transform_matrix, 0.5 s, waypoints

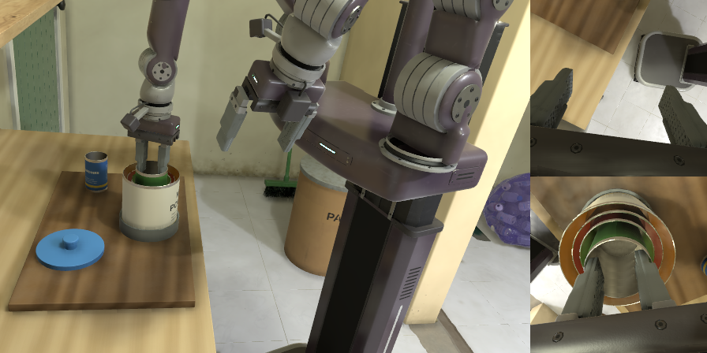R 379 -212 164, 1 0 -100, 78 -63 1, 36. L 334 121 373, 8 -37 -93, -100 1 -9, 94. Base. Camera 667 662 632, -50 -75 -45, -86 48 15
right matrix: 0.625 0.780 0.008 0.379 0.780 -0.625 0.000 -0.212 0.005 0.006 -1.000 0.164; gripper: 0.036
left matrix: -0.046 -0.996 0.077 0.334 -0.930 0.014 -0.368 0.121 0.365 -0.089 -0.927 0.373; gripper: 0.094
base: 0.000 0.000 0.000

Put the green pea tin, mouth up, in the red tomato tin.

right matrix: 0.625 0.780 0.015 0.379 0.780 -0.625 -0.001 -0.212 0.008 0.012 -1.000 0.128; gripper: 0.039
left matrix: -0.047 -0.996 0.078 0.333 -0.930 0.015 -0.368 0.121 0.365 -0.090 -0.927 0.374
